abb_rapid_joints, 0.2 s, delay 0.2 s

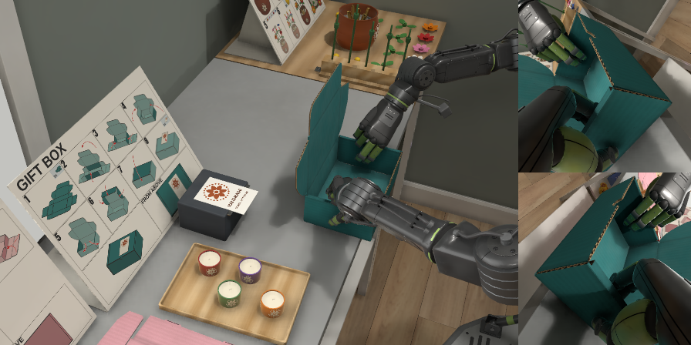R joints 52 27 -63 82 67 -50 -55, 560 -43 38, 42 -2 -91, 3 100 -1, 4, tips 15 38 122, 22 57 123, 6 58 123, -10 43 56, -22 42 51. L joints 65 47 -85 79 113 -37 -90, 561 181 36, 43 -7 -90, 4 100 -6, 4, tips 15 -36 124, 24 -54 124, 7 -55 123, -10 -43 56, -22 -41 51. Torso joints 459. Base. Camera 364 1099 948, 29 -70 -65, -92 -39 1
T_ROB_R: MoveAbsJ [52.0,26.8,-63.0,81.9,67.2,-50.0,-54.6], vmax, fine, tool0;
T_ROB_R: g_MoveTo 4.0;
T_ROB_R: Set_thumb [15.1,38.5,121.8];
T_ROB_R: Set_index [22.5,57.4,122.9];
T_ROB_R: Set_middle [5.7,57.6,122.6];
T_ROB_R: Set_ring [-10.1,42.6,56.1];
T_ROB_R: Set_little [-21.8,41.8,50.9];
T_ROB_L: MoveAbsJ [64.7,46.7,-84.9,79.0,112.8,-37.1,-90.0], vmax, fine, tool0;
T_ROB_L: g_MoveTo 3.8;
T_ROB_L: Set_thumb [14.7,-35.8,123.5];
T_ROB_L: Set_index [23.7,-54.4,123.7];
T_ROB_L: Set_middle [7.0,-54.8,123.4];
T_ROB_L: Set_ring [-10.0,-43.2,55.7];
T_ROB_L: Set_little [-22.5,-41.4,51.0];
Set_torso [458.7];
Set_base [0.0,0.0,0.0];

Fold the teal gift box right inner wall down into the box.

T_ROB_R: MoveAbsJ [51.0,25.8,-63.7,79.1,67.3,-49.0,-56.5], vmax, fine, tool0;
T_ROB_R: g_MoveTo 0.0;
T_ROB_R: Set_thumb [14.1,39.5,121.8];
T_ROB_R: Set_index [22.5,57.4,123.9];
T_ROB_R: Set_middle [5.7,58.6,123.6];
T_ROB_R: Set_ring [-9.9,42.4,56.3];
T_ROB_R: Set_little [-21.5,41.8,50.8];
T_ROB_L: MoveAbsJ [64.6,46.3,-85.0,78.5,112.9,-37.6,-90.1], vmax, fine, tool0;
T_ROB_L: g_MoveTo 0.0;
T_ROB_L: Set_thumb [17.5,-59.7,113.5];
T_ROB_L: Set_index [20.8,-41.8,117.8];
T_ROB_L: Set_middle [5.2,-44.6,118.0];
T_ROB_L: Set_ring [-10.1,-43.2,55.6];
T_ROB_L: Set_little [-22.2,-41.5,50.9];
Set_base [0.1,0.0,0.0];
